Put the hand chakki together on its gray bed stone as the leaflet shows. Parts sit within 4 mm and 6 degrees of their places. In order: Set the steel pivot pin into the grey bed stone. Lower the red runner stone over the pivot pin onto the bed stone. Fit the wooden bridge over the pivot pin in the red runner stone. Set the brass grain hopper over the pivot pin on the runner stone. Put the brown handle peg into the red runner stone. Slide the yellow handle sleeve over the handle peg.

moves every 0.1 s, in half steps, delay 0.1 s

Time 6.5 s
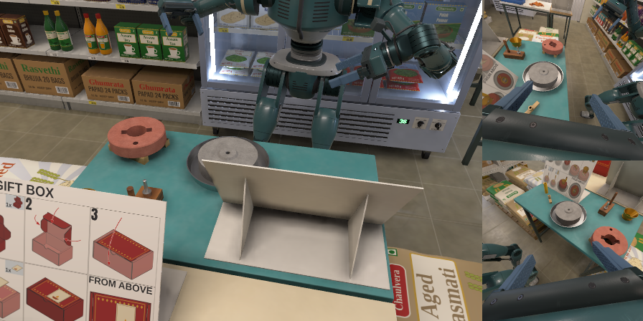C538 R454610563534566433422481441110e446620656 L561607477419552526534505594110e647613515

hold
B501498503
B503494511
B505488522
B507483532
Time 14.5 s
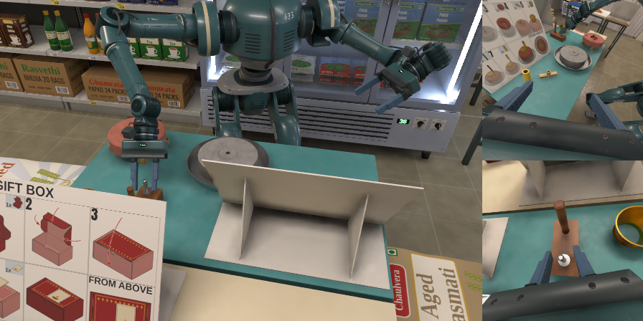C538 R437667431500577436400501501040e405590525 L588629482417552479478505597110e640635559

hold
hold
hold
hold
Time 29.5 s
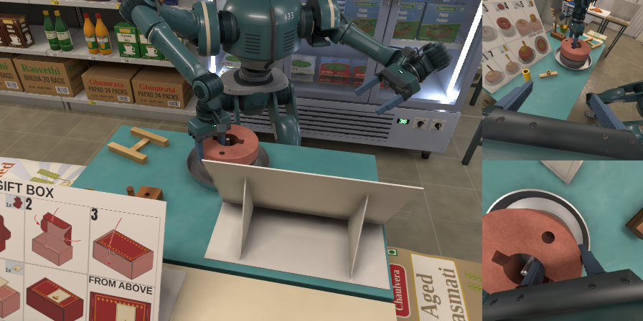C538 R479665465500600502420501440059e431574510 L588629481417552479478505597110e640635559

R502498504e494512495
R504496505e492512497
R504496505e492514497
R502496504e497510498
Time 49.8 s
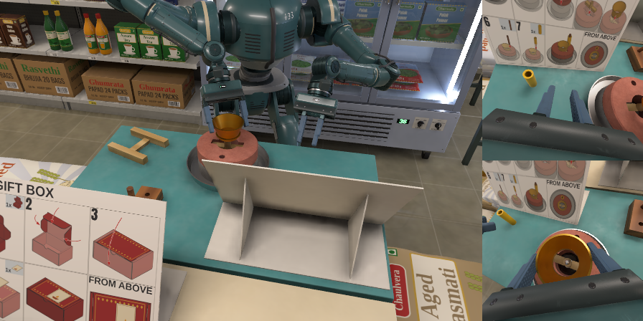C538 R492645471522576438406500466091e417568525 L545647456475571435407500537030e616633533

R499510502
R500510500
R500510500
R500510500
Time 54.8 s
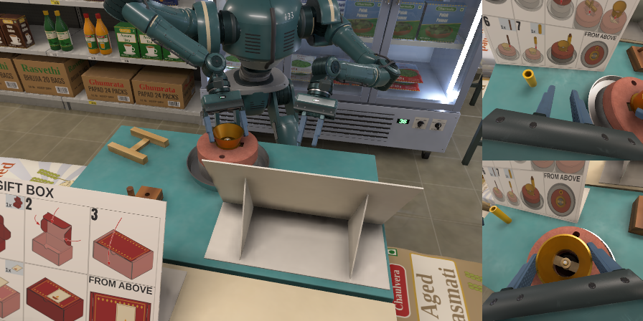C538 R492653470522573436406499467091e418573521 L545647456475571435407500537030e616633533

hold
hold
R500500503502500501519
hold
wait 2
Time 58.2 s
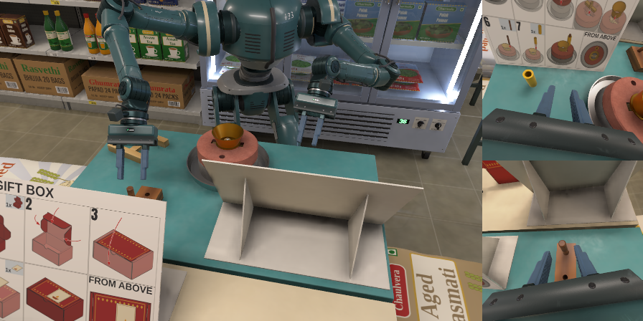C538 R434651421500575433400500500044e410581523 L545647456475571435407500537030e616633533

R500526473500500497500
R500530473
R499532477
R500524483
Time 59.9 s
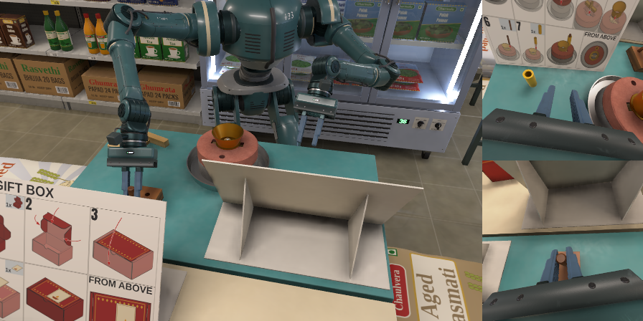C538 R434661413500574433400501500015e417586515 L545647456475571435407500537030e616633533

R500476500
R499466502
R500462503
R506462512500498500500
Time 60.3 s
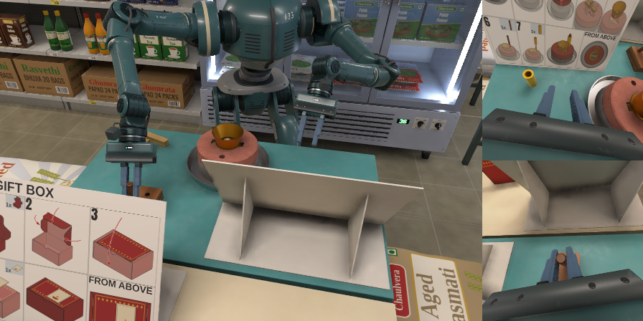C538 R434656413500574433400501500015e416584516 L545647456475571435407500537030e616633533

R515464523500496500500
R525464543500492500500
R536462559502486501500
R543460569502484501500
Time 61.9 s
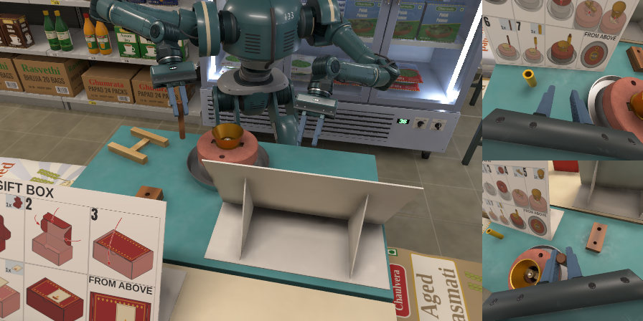C538 R462626458522574436406499466015e396583546 L545647456474571435407500537030e616633533

hold
hold
hold
R518500496
R539502491
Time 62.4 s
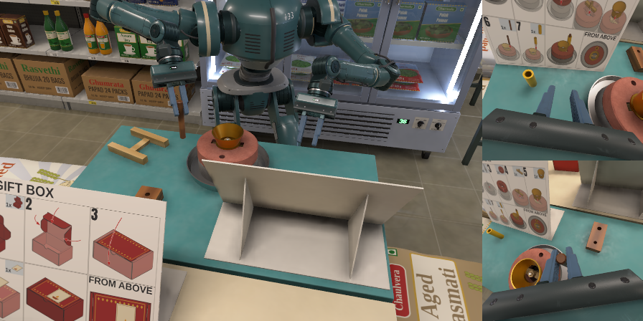C538 R462626458522574437406500466015e396583546 L545647456475571435407500537030e616633533

R553502489
R555502489
R560502489
R563504489
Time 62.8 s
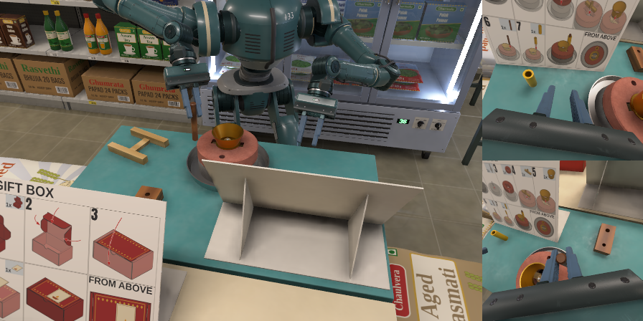C538 R472627456522574437406499467015e404572540 L545647456475571435407500537030e616633533

R561506488
R554506490
R540510492
R526516495499500502500
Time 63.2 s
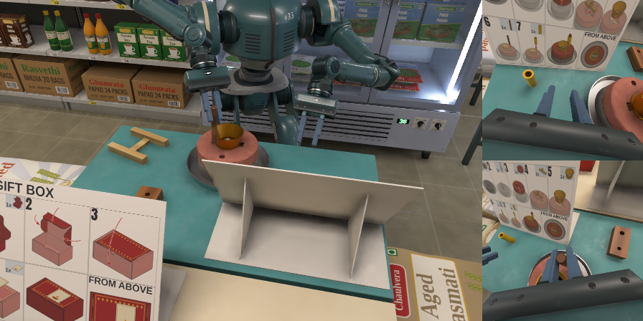C538 R486628454522575437406500467015e416564531 L545647456475571435407500537030e616633533

R514524498
R504532501
R500532500
R498526499
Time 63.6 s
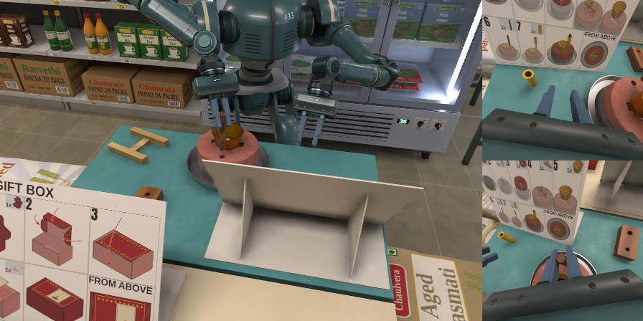C538 R489633453522575437406499467015e420564527 L545647456475571435407500537030e616633533

R500520500
R500514500
R500512500
R498512499
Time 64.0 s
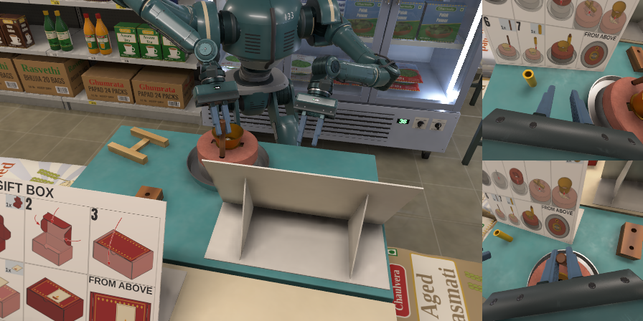C538 R489638453522574437406499467015e420565525 L545647456475571435407500537030e616633533

R498512499
R500514500
R500514500
R500510500
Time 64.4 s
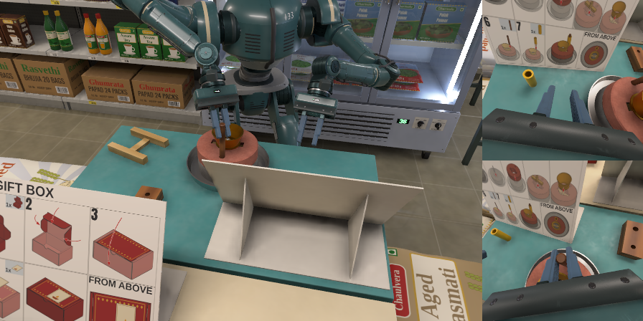C538 R489641453521575437406499467015e420566524 L545647456475571435407500537030e616633533

R500510500
R500512500
R500512500
R500510500
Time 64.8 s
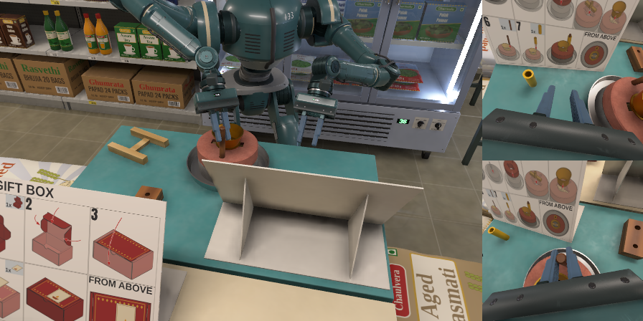C538 R489643453521575437406499467015e420567523 L545647456475571435407500537030e616633533

R500506500
hold
hold
R500500500500498500521
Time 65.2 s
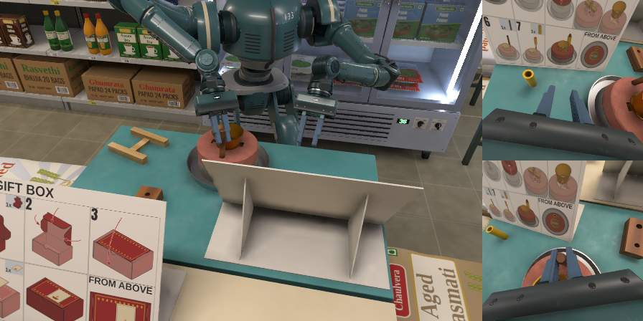C538 R489645453521575437406499467015e420568522 L545647456475571435407500537030e616633533

hold
hold
hold
hold
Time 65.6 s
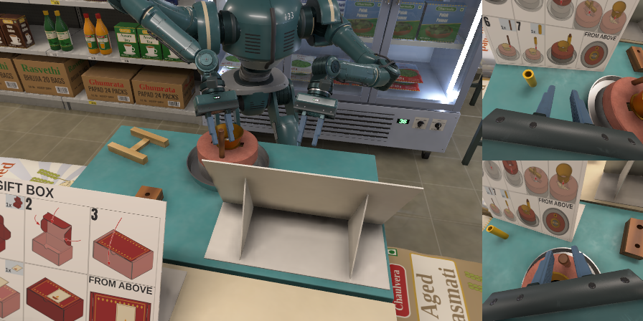C538 R489645453522575437406499466036e420568522 L545647456475571435407500537030e616633533

hold
R500498500 L501500498500500500524
R499490504 L509504492
R497478510 L519510484
R494464518 L532518474
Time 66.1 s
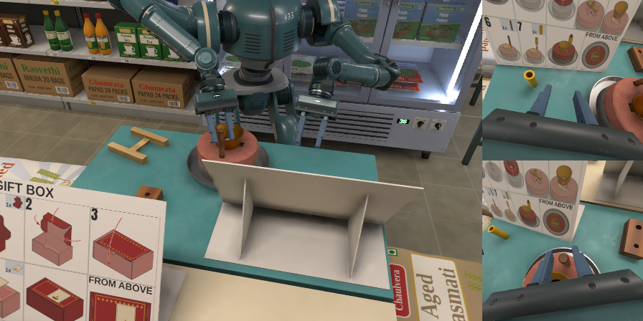C538 R489643454522574437406499466036e420568523 L546648455475571435407500537047e616633533

R490452520500502500500 L542524466500498500500
R483452520500504500500 L547526463
R473460520500506500500 L547526460497498500500
R447474518501510498500 L543524462
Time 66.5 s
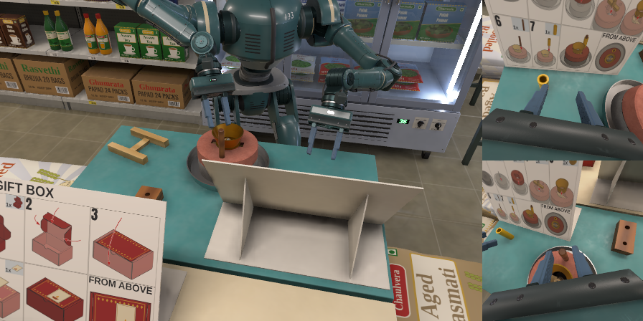C538 R486633458521574436405499468036e416565530 L555653447475571435407500536054e618634535

R422486515501514498500 L537520470
R406496513500518500500 L527516477
R400506511500520500500 L519512484
R401512507500520500500
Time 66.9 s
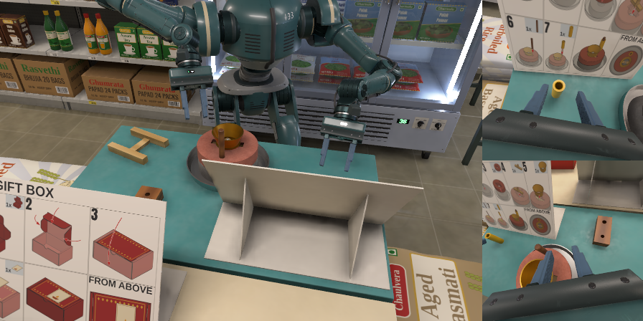C538 R468630461514574434402500479036e404571541 L563657441475571434406500535054e619635536

R409514505502520501500e449586539
R425512504502516501500e463586527 L500500500
R439512502500512500500e474570525
R446512503499510502500e484536528
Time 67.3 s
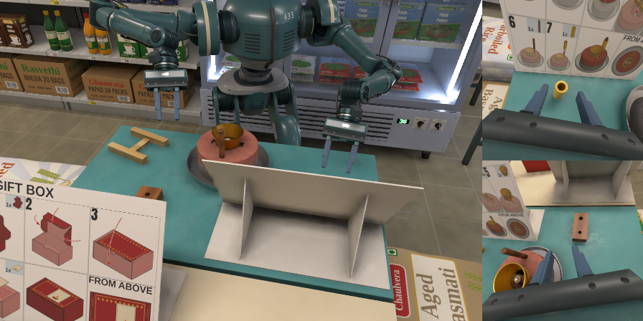C538 R450633462507574434400501491036e393590550 L563658440475571434406500535054e619635536

R450510503499510502500
R463506503
hold
hold
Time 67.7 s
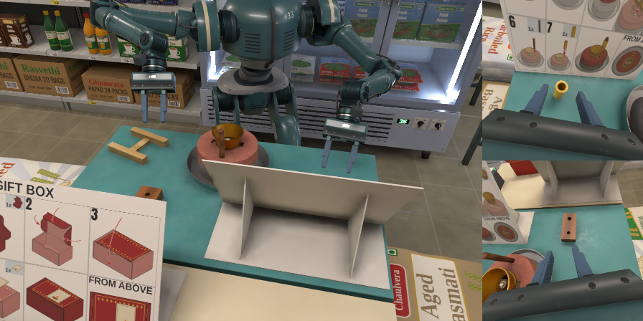C538 R442635463503574433400500496036e391591556 L563658440475571434406500535054e619635536

hold
L501506496
L499516492
L496524485
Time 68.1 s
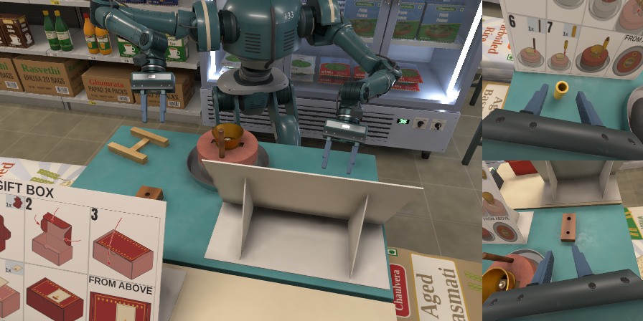C538 R442635463503574433400500496036e391591557 L563659440475571434406500535054e619635536

L495528479
L493530480
L491528481
L493522485
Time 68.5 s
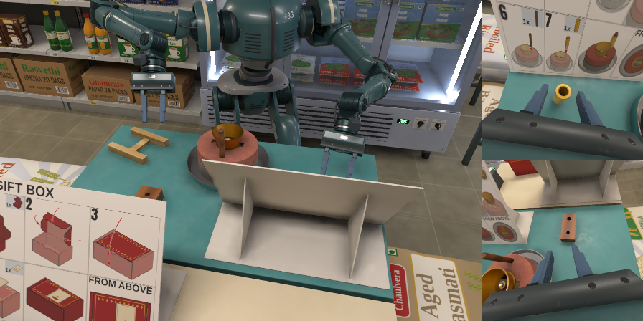C538 R442635463503574433400500496036e391591556 L562665436475571434406500535054e616637535

L495516489
L499508494
L500502497
hold
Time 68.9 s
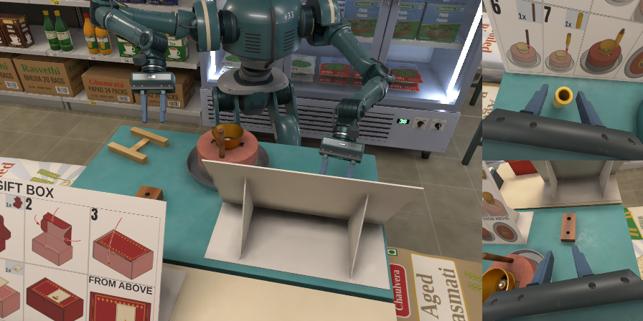C538 R442635463503574433400500496036e391591556 L562668433475571434406500535054e613638534

L500498500500500500460
L500500500500500500460
L500500500500500500460
L500500500500500500468
hold
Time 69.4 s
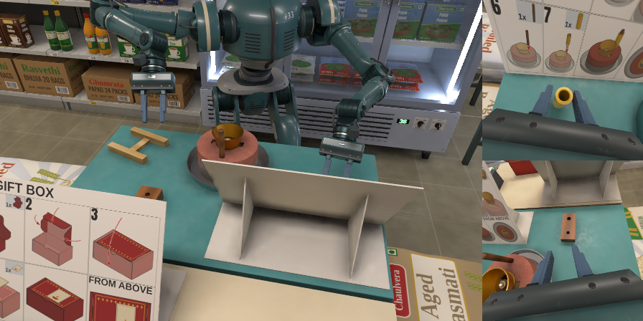C538 R442635463503574433400500496036e391591556 L562668433475571434406500535034e613638534

hold
hold
hold
L497490500
L492480504
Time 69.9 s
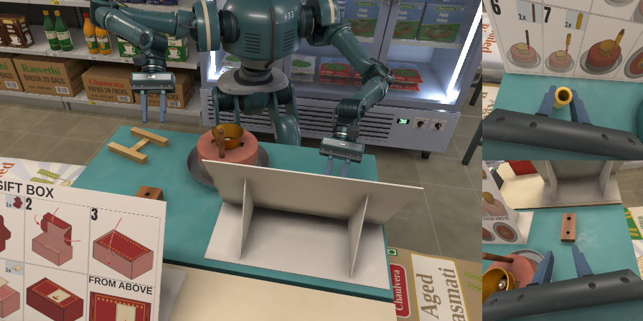C538 R442635463503574433400500496036e391591556 L561668433475571434406500535027e613638534

L478466506500504500500
L463458510500506500500
L447446515500508500500
L436440520500512500500
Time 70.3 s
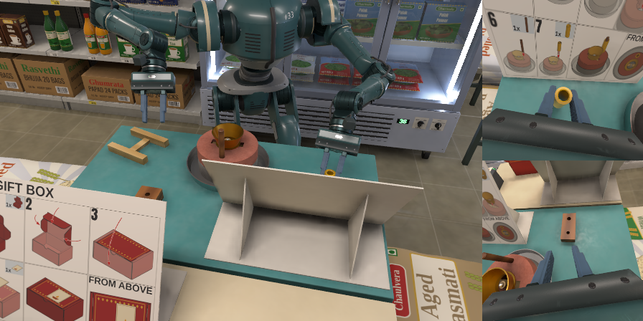C538 R442635463503574433400500496036e391591556 L557661435474571434407500538027e612635532

L429434522500514500500
L428436524501514498500
L426434523501514498500
L425434522500514500500
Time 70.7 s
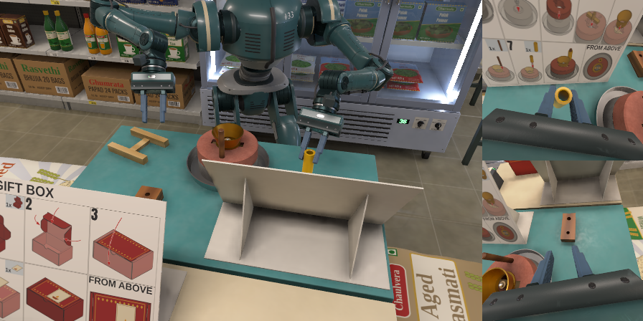C538 R442635463503574433400500496036e391591556 L542647439468571437411501546027e607629527

L425436522500514500500
L425438524500516500500
L426440523500514500500
L429442522500512500500
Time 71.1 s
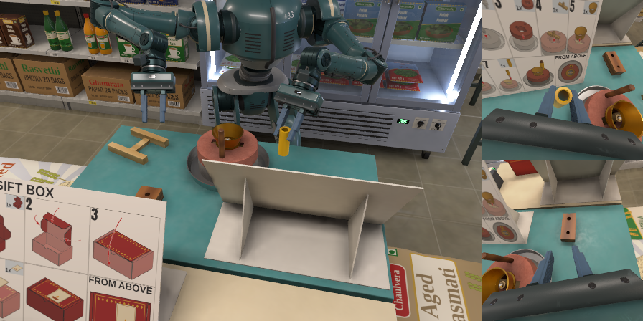C538 R442635463503574433400500496036e391591556 L525633444461571441417501556027e598621522

L440448518500510500500
L451458516499508502500
L455462514499508502500
L459466512500506500500
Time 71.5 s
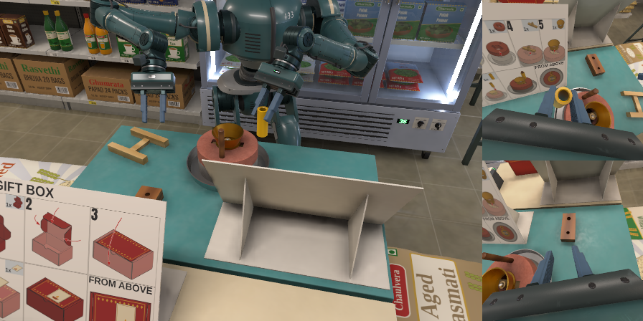C538 R442635463503574433400500496036e391591556 L511621449456571444422501562027e590614519

L475478507
L492492504500502500500
hold
hold
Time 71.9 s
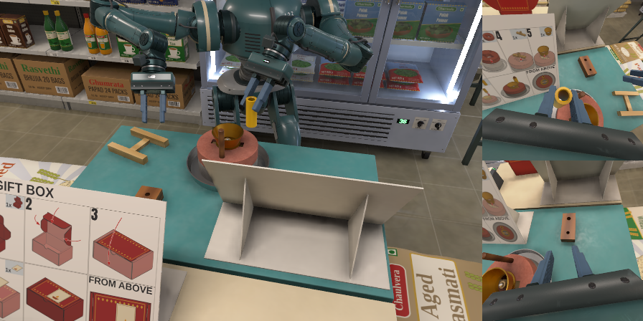C538 R442635463503574433400500496036e391591556 L505616450455571446424501565027e585610518

L483502503
L466504505
L455504507
L453502510
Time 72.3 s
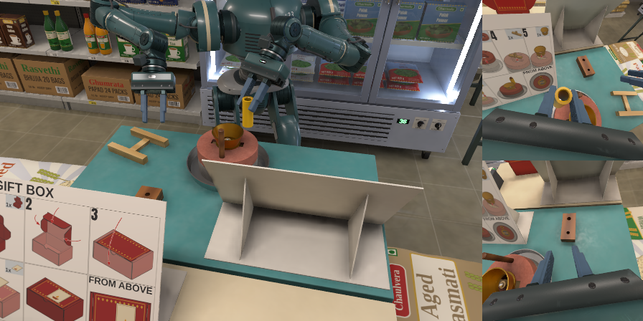C538 R442635463503574433400500496036e391591556 L502617451454571446424501565027e583610518

L450504510
L451506509
L457508508
L464508508
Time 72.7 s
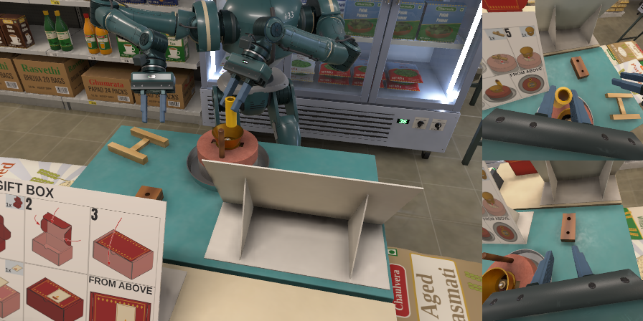C538 R442635463503574433400500496036e391591556 L491618453455571446424501565027e574609518

L479510505
L492512501
L498514499
L500512500
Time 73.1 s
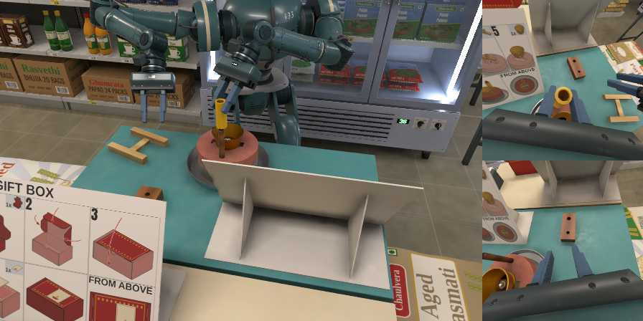C538 R442635463503574433400500496036e391591556 L486620454455571446424501565027e571609518

L500512500
L500512500
L500512500
L502512501
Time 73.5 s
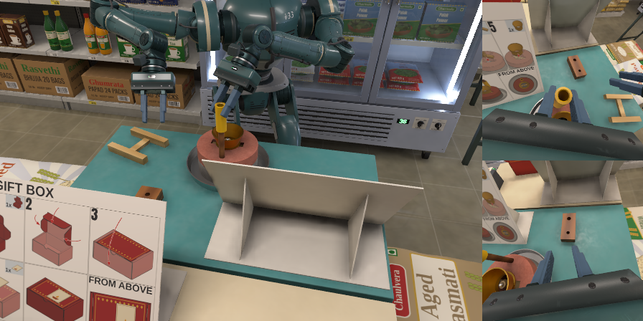C538 R442635463503574433400500496036e391591556 L486623454455571446424501565027e571611518

L502512501
L501510498
L500510500
L500514500
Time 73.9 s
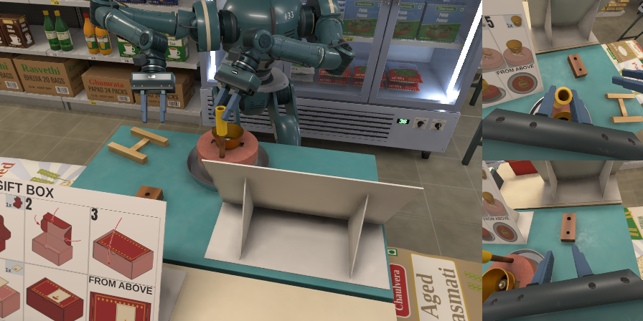C538 R442635463503574433400500496036e391591556 L486625454455571446424501565027e572612518

L500524500
L500534500
L500540500
L500544500
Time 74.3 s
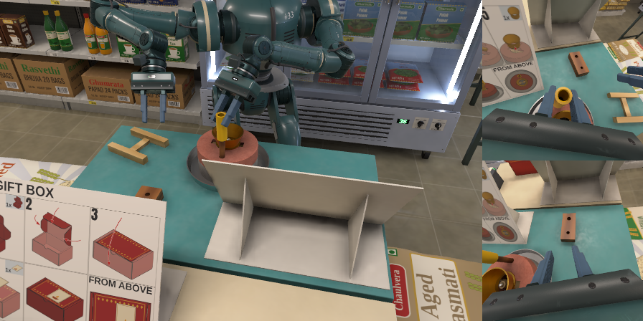C538 R442635463503574433400500496036e391591556 L486631454455571446424501565027e572615518

L500546500
L500542500
L500532500
L500524500
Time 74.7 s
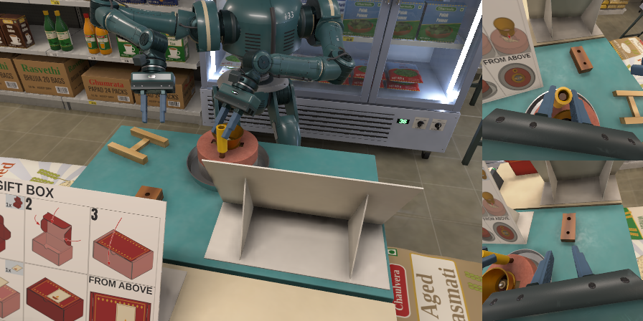C538 R442635463503574433400500496036e391591556 L486640454455571446424501565027e574621519

L500518500
L500514500
L502508501
L502504501
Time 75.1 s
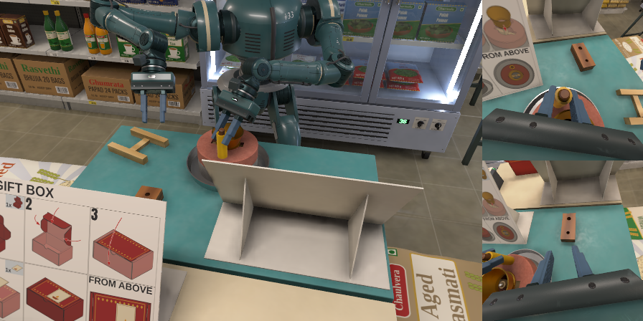C538 R442635463503574433400500496036e391591556 L486645454455571446424501565027e574623519

L502502501500500500500
hold
L500500500501500498519
hold
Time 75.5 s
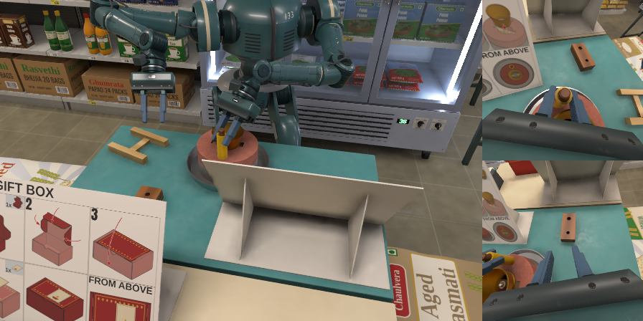C538 R442635463503574433400500496036e391591556 L486645454454570446424501565027e574623519

L500500500500500500500
hold
L502498501
L504488505
